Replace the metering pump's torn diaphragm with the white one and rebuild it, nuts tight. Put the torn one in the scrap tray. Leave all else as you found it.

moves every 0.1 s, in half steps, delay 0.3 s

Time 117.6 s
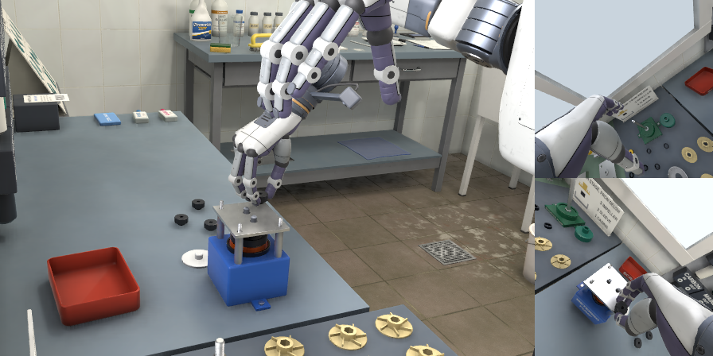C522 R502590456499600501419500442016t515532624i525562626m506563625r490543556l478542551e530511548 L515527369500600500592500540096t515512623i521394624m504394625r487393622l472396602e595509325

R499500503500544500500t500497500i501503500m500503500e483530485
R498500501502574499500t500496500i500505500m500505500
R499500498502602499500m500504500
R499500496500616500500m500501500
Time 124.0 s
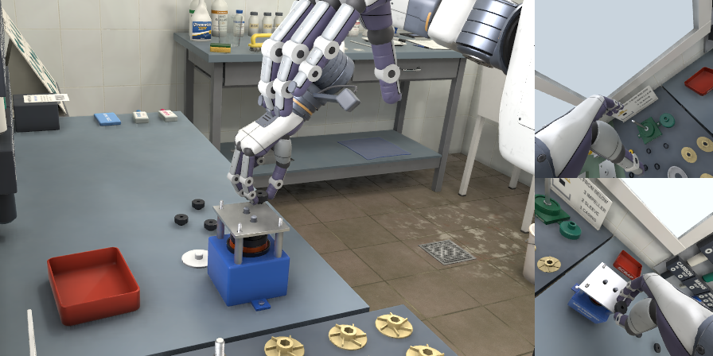C522 R502590457500600502414501448017t516532624i524563625m506563625r490543556l478542551e528512546 L516527370500600500592500540096t515512623i521394624m504394625r487393622l472396602e595509326

R500500500
Rt501512496i499494498m500496498
R498502501500502500500t500501500i500499500m500499500
R498502501500512500500t500498500i500502500m500502500e495510496
R498502501500530500500t500496500i500504500m500504500
R500502500499556498500t500496500i500504500m500504500
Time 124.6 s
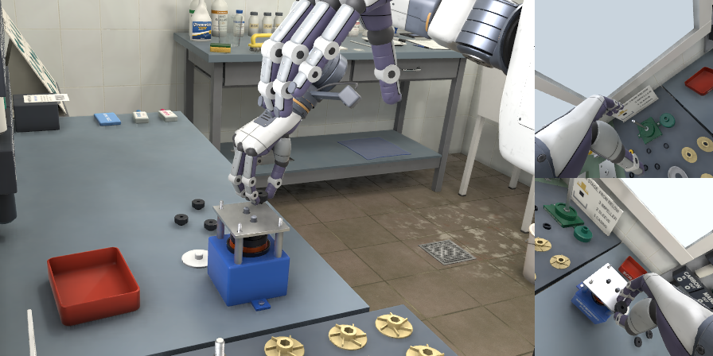C522 R502590457500600500418500443017t516532624i524563626m506564625r490543556l478542551e530513549 L515527369500600500592500540096t515512623i521394624m504394625r487393622l472396602e595509326

R499500498500586500500m500502500
R501500497502608499500t500498500r500498504l500499503
R499500496502618499500t500498500i499501500
R499500496500620500500t499498500m500501500r500498507l501498506e452490380
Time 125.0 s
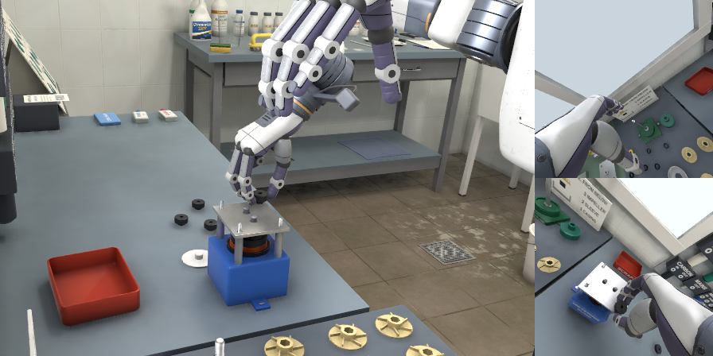C522 R502590457500600500408500460025t516528624i525567626m506568625r490543556l478542551e528515546 L516527370500600500592500540096t515512623i521394624m504394625r487393622l472396602e595509325

R499498498501622502500r500500504l500499503
R500498500503620501500r500500504e474494401
R500500500502620499500l500500502e484482409
R499500498502620499500r500500502e493464422
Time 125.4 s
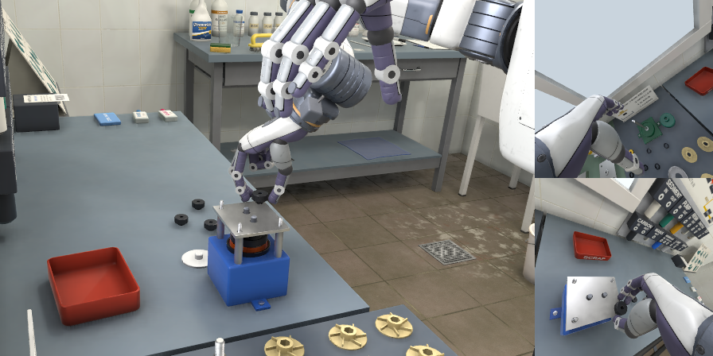C522 R502590456501600499407501537028t516525624i524569626m506568625r490541560l478540554e517514526 L515527369500600500592500540096t515512623i521394624m504394625r487393622l472396602e595509325

R499498498500620500500r500500502
R499498498500620500500l501500502e496506469
R498500501499620498500r500499501
R497500502500620500500
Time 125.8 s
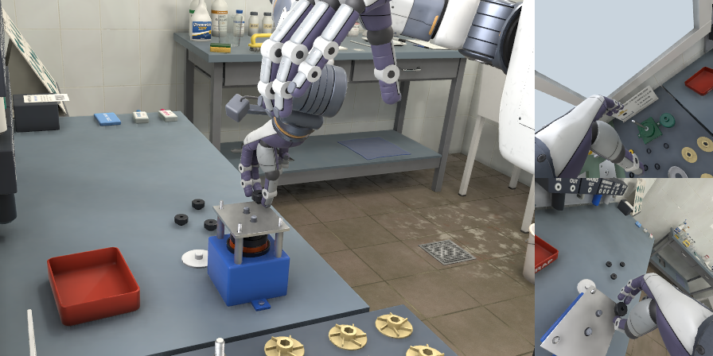C522 R502590457500600500464500593030t515525624i524569626m506569625r490541564l478540558e514511508 L515527369500600500592500540096t515512623i521394624m504394625r487393622l472396602e595509326

R498502501500620500500
R498500501500618500500
R499500503499618498500e505512550
R501500502498620501500
